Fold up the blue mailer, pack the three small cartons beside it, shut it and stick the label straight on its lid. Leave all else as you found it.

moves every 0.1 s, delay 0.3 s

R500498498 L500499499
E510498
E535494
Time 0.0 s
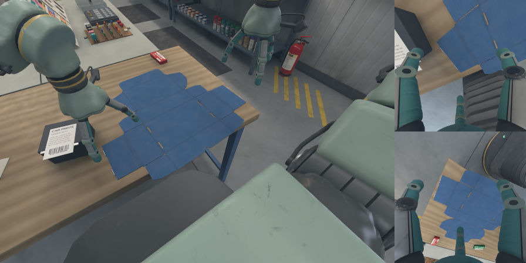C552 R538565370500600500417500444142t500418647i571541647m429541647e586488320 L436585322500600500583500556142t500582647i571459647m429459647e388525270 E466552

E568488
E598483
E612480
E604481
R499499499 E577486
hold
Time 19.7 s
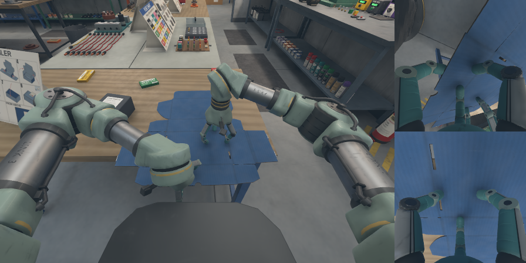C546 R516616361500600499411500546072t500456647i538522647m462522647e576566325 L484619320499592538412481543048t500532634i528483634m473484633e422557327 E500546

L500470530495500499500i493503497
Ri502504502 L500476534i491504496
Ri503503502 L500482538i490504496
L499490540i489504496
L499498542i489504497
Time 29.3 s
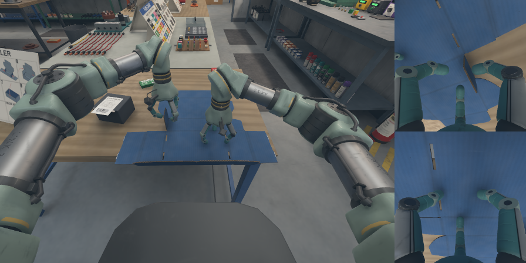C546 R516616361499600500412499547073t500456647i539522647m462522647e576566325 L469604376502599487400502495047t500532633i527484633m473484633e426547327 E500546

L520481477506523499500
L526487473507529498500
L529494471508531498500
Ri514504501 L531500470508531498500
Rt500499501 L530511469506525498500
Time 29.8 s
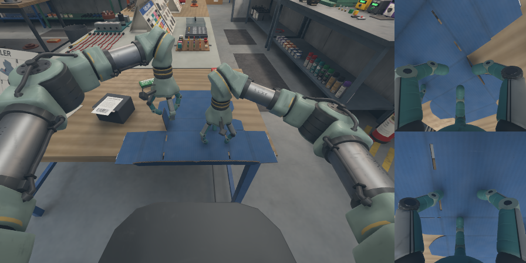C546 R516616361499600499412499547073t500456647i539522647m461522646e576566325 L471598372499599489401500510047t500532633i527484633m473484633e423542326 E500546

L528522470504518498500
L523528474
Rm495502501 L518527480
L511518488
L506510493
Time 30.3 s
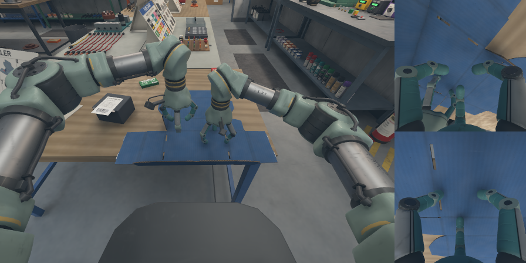C546 R516616361499600499412499547073t500456647i539522647m461522646e576566325 L483600360500600500412500547047t500532633i527484633m473484633e421542326 E500546

hold
Rm496502501
hold
Ri513504501
Rt500495501i517506500m492504500 Lt500502502i504497505m496498505
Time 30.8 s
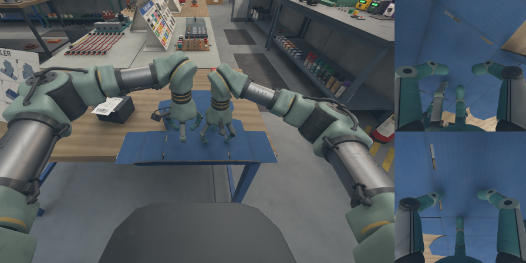C546 R516616361499600500412500547073t500456647i539522647m461522647e576566325 L486606356500600500413500549047t500532633i527484633m473484633e422548327 E500546

R501513498t500494501m492505500 L500502500t500506508i508495512m492495512
Ri517506500m491505500 L500505500t500511513
R501512498t500493501i514506500 L500510500i507496509m493496509
R501510498t500492501m490506501 L500514500
R501507498i510505501 L500517500t500503502
R502502498t500491501i507504501m489507500 L500519500t500501500
R505493497i505503501m489508500 L500519499t500501500
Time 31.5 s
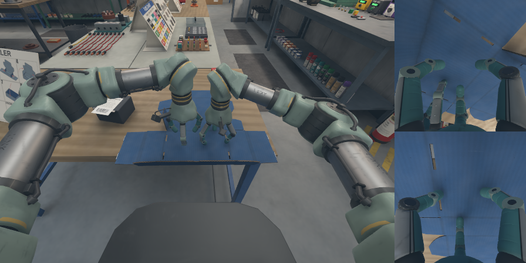C546 R516616361500600500412500547078t500456647i546524646m461522646e576566325 L486607356500600500413500549067t500542645i536479644m464479645e423549327 E500546

R509481496t500492500i503502501m489508500 L500518499
R517464495t500505499i495498500m503499500 L500516498
R524450491t500518497i480490498m522487497 L500514498
R530444486501499501500t500528494i468483493m535480491 L499512498
R531445481501497503500t500498500i500501499m499500500 L499513498
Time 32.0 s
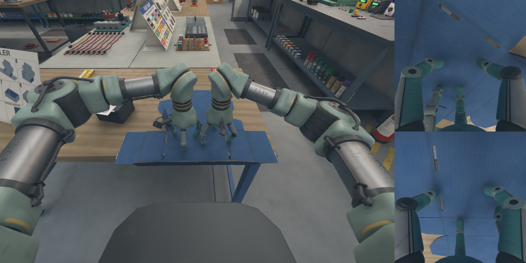C546 R517615360500600499412500547096t500447647i552528647m453527647e577565324 L486614355500600500413500549072t500544647i538478647m462478647e423553326 E500546

R528454470502492508500t500492502i502502501m491505502
R524465457503486514500t500484503i512507502m481510504 Lt500499500
R519475444504481519500 Lm499499500
R516482436505478523500i503502500 Lm499498501
R514485432505477524500t500499500 Lt500499500
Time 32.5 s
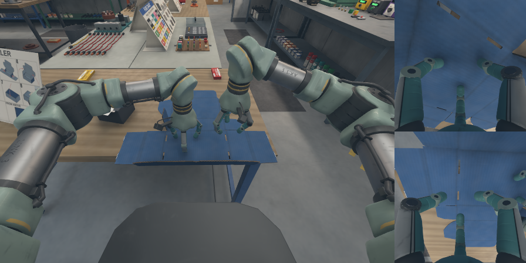C546 R526598356498600501411498545056t500463645i534519645m472516644e588554322 L487616356500600500413500549072t500545647i538478646m462479646e422554327 E500546

R513488431505476525500 Li500499502
R511493435505478523500m500501500
R508501443504480520500
R503515459503486515500
R498527475501491509500
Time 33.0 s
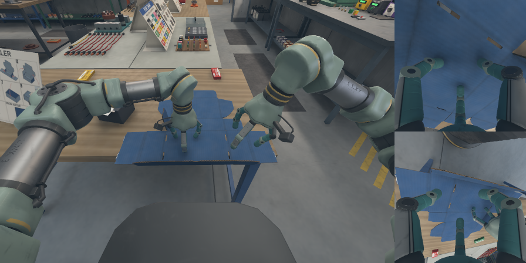C546 R532588332469595504407468518080t500452647i541524646m458523646e609563308 L486616356500600500413500549072t500545646i538478646m462479646e422554327 E500546

R496531488 Lt500498500m499497501
R495527495 Li500498502
R496517498500499501500
L499513498m499497502
R499503500
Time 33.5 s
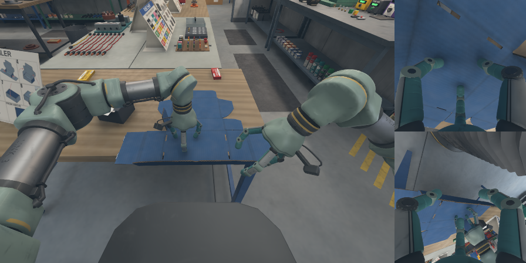C546 R533593317451587500413451499080t500452647i541524646m459524646e619575295 L486616357501600500413501549072t500545646i538478646m462479646e422555327 E500546

L499513498m498497502
hold
Lt500498501i500498503
Lm498496502
hold
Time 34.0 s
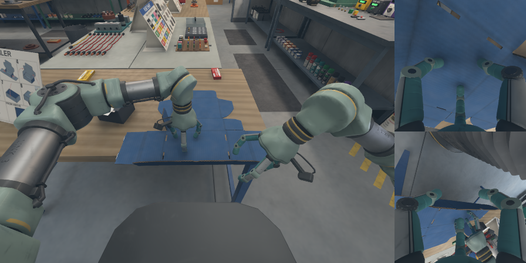C546 R533598317450586500414450498080t500452647i541524646m459524646e620578293 L486616357501600500413501548072t500545646i539478646m462479646e422555327 E500546

R499499501 Lt500498500i500497502
R499500502 Lm497496501
hold
R499500501 Li500497501
hold
L499514498501501501500
Lm497496500
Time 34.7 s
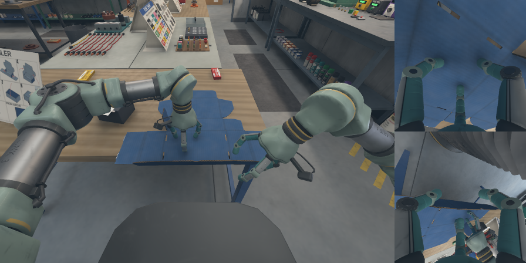C546 R533598317450586500414450499080t500452647i541524646m459524646e620578293 L486616357501600499413501548072t500544647i538478647m462478647e422555327 E500546

R499499500
R500499503t500503500i497498500m503498500 Lt500498499m497495500
R501499507t500511498i487492498m513492498
R502499516t500503500i496498500m504498500
R503499525t500513498i485491497m515491497 Lt500499500
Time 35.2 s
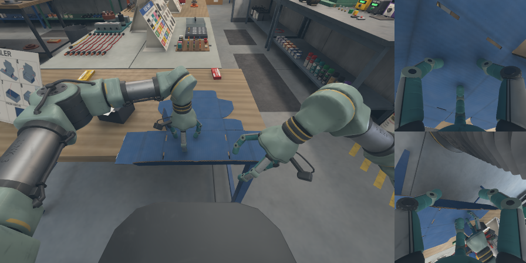C546 R533598317450586500414450499079t500452647i541524646m459524646e620578293 L486616357500600500413501549072t500544647i538478646m462478646e422554327 E500546

R501497533500498500500t500497501i505503501m495503501
R497495536500495500500 Lm497496502
R489492535500488500500t500492501
R481489531500479499500t500495500 Lt500500501m497495502
R473489524500470499500t500497500
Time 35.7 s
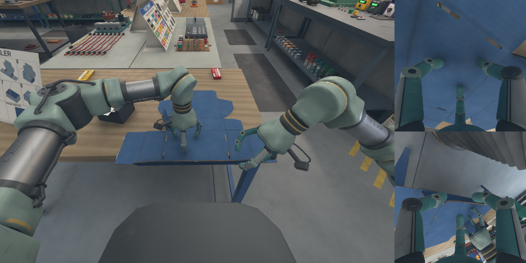C546 R534598325450586499414450498059t500461646i532518646m468518646e619577295 L486616357501600499413501549072t500543646i538478646m462478646e422555327 E500546

R467489515501465500500
R464491504501463500500
R464494493501464500500t500502500
R466497483500465500500t500503500 Lt500501500m496495501
R470500475500467500500 Li501498502
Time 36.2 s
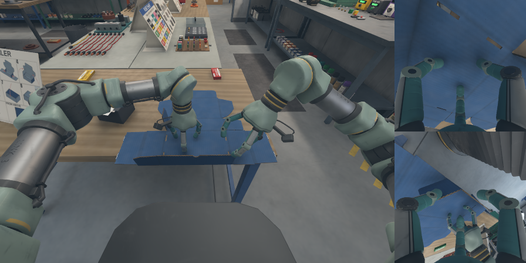C546 R527595334452587485417450475075t500452647i538522646m462522646e608571307 L486616357501600500413501549072t500543647i538478646m462478646e422554327 E500546

R474504470500469500500t500504500
R478508468500470500500
R483510469500474500500t500503500
R488510474500478500500 Lt500502501
R493506484500487500500t500502500e489505504
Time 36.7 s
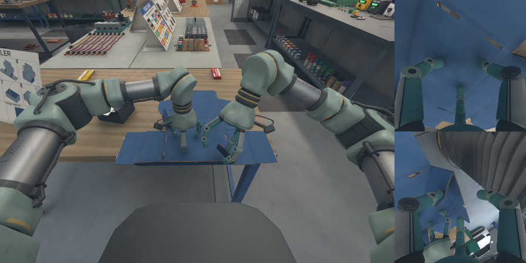C546 R514594326465587465439450439073t500455647i538522646m462522646e595566317 L486616356501600500413501549072t500543646i538478646m462478646e422554327 E500546

R498501497500497500500 Lm496494502e500512499
R502493508500506500500
R506484517500513500500
R507475519499514500500
R505467516499511500500t500500499 Lt500503500m495494501
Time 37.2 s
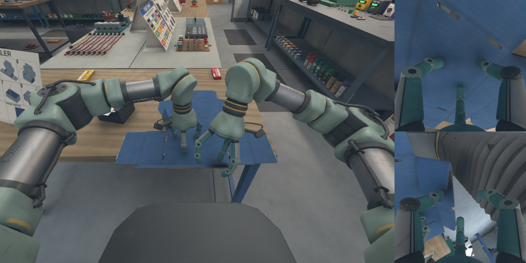C546 R511597319473587458453450427072t500457647i538522646m462522646e589567320 L486616356501600500413501549072t500543647i538478646m462478647e423555327 E500546

R503466511
R501470507500503500500t500499500
R500478504
hold
Rt500499500
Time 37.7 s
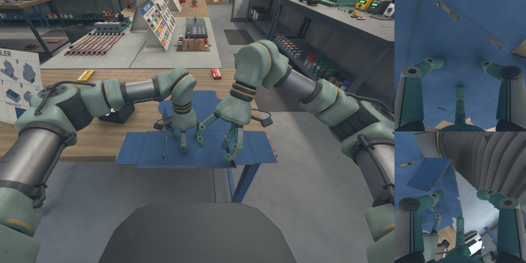C546 R513588325468587462444450434072t500457646i538522646m462522646e591562320 L486616356501600500413501549072t500544647i538478646m462478647e422555327 E500546

R499497500
Lt500503500
Lm495493501
hold
R504501503501502499500t500507493i492496490m508496490
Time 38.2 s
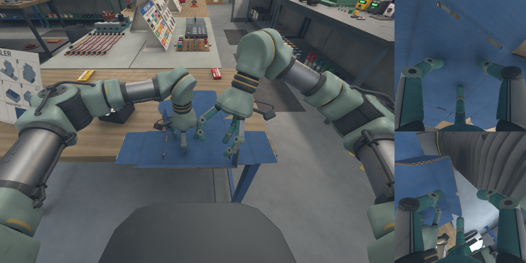C546 R513583326467587462443450435073t500456646i538522646m462522646e590559321 L486616356501600500413501549072t500544647i538478646m462478647e422555327 E500546

R510503509503506497500t500511489i489494486m511494486 Lm494493501
R521507520507514494500t500512490i494496494m506496494 Lt500501501
R533511533511522490500t500509497i495496499m505496499
R543514544514529487500t500497502i499499497m501499497
R549517550515533486500t500497499 Li502498502
R548521555514535486500t500498496 Lt500501500
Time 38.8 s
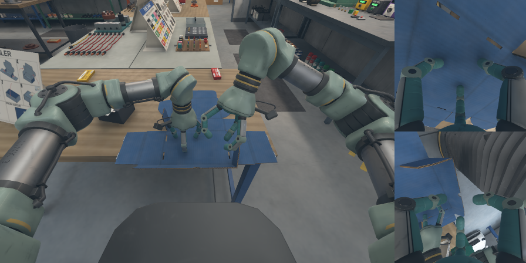C546 R515584328468588466439453436051t500466637i529517636m471517636e592558320 L486616356501600500413501549073t500545646i538478646m462478647e422555327 E500546

R544525558510534488500t500505496i498499499m502499499
R537531562505531491500t500502498i500500499m500500499 Lt500500501
R531536564500529495500t500501499 Lt500500501
R525540563498526497500t500499499i501501500m499501500 Lt500499500
R520541560497523499500t500500499 Lm495495501
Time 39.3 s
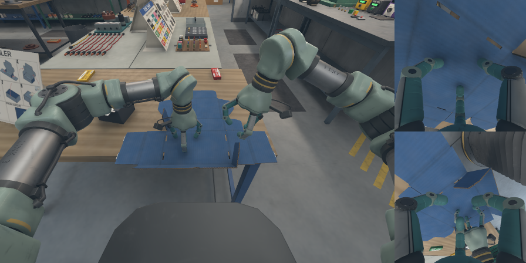C546 R532591347475597494411475461048t500467634i527515633m473516633e602556315 L486616357501600500413501549074t500545647i538478646m461477647e422555327 E500546

R515542551497518499500
R509541541 Lm495496501
R505537529499506500500
R502530519
R500522511 Li502499502m496496501
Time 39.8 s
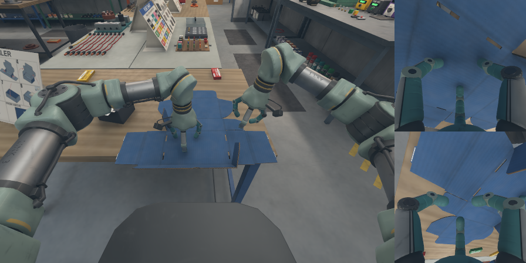C546 R542605371479598500402479494047t500468633i527516633m473516633e597560317 L486616356501600500413501549074t500545647i538478647m461477647e422555327 E500546

R499517506 Lt500499500m496497501
R497512503
R495507501
R493503500 Lt500498500
R491500500 Lm496497501
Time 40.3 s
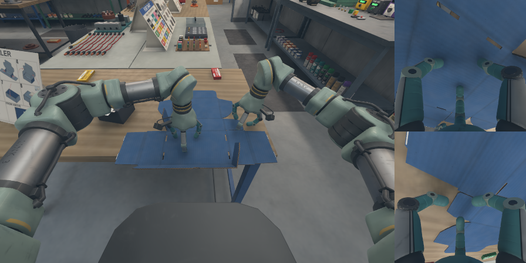C546 R543617379479598500402479499047t500468633i527516633m473516633e592566319 L486616356501600500413501549074t500545647i538478647m461477647e422555327 E500546

R490499499
R489499499 Lm496498501
R490499499
R491498500 Lt500497500
Lm497498501
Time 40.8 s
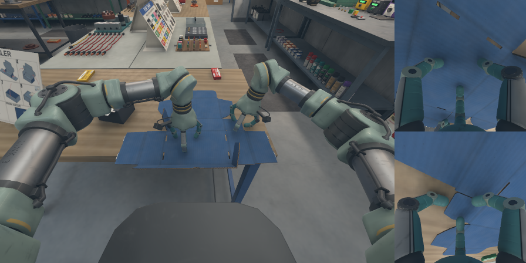C546 R541619379479598500402479499047t500468633i527516633m473516633e590567319 L486616356501600500413501549074t500545647i538478647m461477647e422555327 E500546

R494499500500500500500
R495498500t500504499
R496496500t500505498 Lt500497500i502498502
R495491500t500506498 Lm497498501
R494485499t500507498
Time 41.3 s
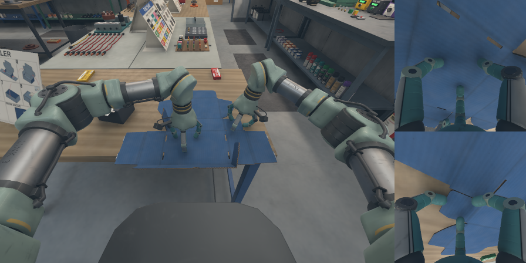C546 R539618379479598500402479500050t500465634i527516633m473516633e588567320 L486616356501600500413501549073t500545647i538478647m461478647e422555327 E500546

R492478499t500508498
R488474499t500509497 Li502497502
R484471499t500510496 Lt500497500
R480472499
R483475499500499502500t500511496
